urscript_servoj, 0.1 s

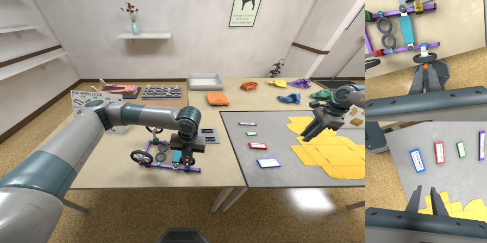R joints 111 73 -123 80 -82 79 -64, 553 -652 209, 0 0 -100, 93 -37 0, 27. L joints 79 14 -86 122 -98 97 -80, 422 -23 192, 0 0 -100, -12 -99 0, 12. Torso joints 805. Base. Head 0 43. Camera 139 -4 709, 73 0 -68, 0 -100 0
servoj([1.9399, 1.2798, -2.1407, 1.3983, -1.4301, 1.3761, -1.1154]) # right
rq_move(200) # right
servoj([1.3772, 0.2390, -1.4937, 2.1281, -1.7167, 1.6935, -1.3908]) # left
rq_move(230) # left
set_torso([0.805])
set_base([0.000, 0.000, 0.0000])
set_head([-0.0017, 0.7466])

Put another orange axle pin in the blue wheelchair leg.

servoj([1.3709, 0.2413, -1.4996, 2.1188, -1.7273, 1.6884, -1.4018]) # left
rq_move(254) # left
set_base([0.000, 0.000, 0.0001])
